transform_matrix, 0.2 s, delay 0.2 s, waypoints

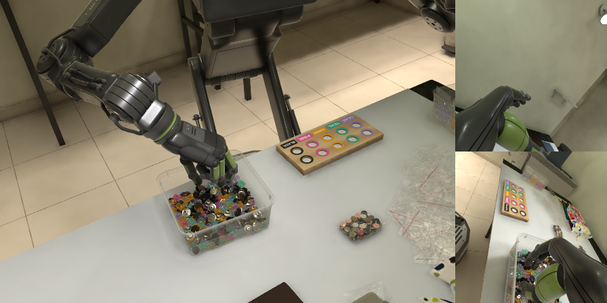R 455 -232 52, -1 0 -100, 27 96 0, 28, tips 15 25 124, 23 68 125, 6 68 125, -10 40 66, -21 39 59. L 544 131 390, 38 -92 -12, -91 -35 -22, 96, tips 15 12 123, 21 -106 124, 4 -106 125, -13 -107 122, -28 -104 102. Camera 1066 -311 602, -77 15 -62, 26 96 -9
right matrix: -0.962 0.273 -0.011 0.455 0.273 0.962 0.000 -0.232 0.010 -0.003 -1.000 0.052; gripper: 0.028; thumb: 0.015 0.025 0.124; index: 0.023 0.068 0.125; middle: 0.006 0.068 0.125; ring: -0.010 0.040 0.066; little: -0.021 0.039 0.059
left matrix: -0.162 -0.911 0.379 0.544 -0.189 -0.348 -0.918 0.131 0.969 -0.220 -0.116 0.390; gripper: 0.096; thumb: 0.015 0.012 0.123; index: 0.021 -0.106 0.124; middle: 0.004 -0.106 0.125; ring: -0.013 -0.107 0.122; little: -0.028 -0.104 0.102

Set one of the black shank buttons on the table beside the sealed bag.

right matrix: -0.987 -0.160 -0.010 0.446 -0.160 0.987 -0.003 -0.233 0.011 -0.001 -1.000 0.050
left matrix: -0.163 -0.911 0.379 0.544 -0.188 -0.348 -0.918 0.132 0.968 -0.221 -0.115 0.390
